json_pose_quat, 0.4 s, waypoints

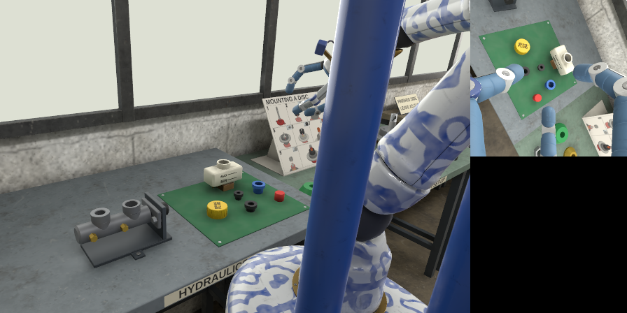R 361 -84 1135, 51 52 -68, 79 -60 13, 62, tips 0 -39 146, 34 19 146, -34 19 146. Camera -314 388 1315, 84 -39 -37, -40 -91 5
{"arm": {"position": [0.361, -0.084, 1.135], "rotation": [0.122, -0.810, -0.432, -0.378], "gripper": 0.062, "thumb": [0.000, -0.039, 0.146], "index": [0.034, 0.019, 0.146], "middle": [-0.034, 0.019, 0.146]}}

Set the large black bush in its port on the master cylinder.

{"arm": {"position": [0.393, -0.045, 1.057], "rotation": [-0.035, -0.833, -0.503, -0.227]}}
